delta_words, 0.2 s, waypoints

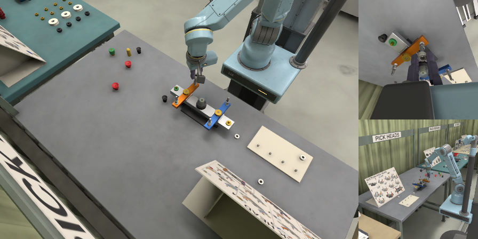R 62 643 570, 0 100 1, 94 0 35, 15. Base. Camera 775, 1 86 50, 100 -1 0

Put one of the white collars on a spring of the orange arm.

R right 1 down 10 tipaway 0 close 15 B500500500
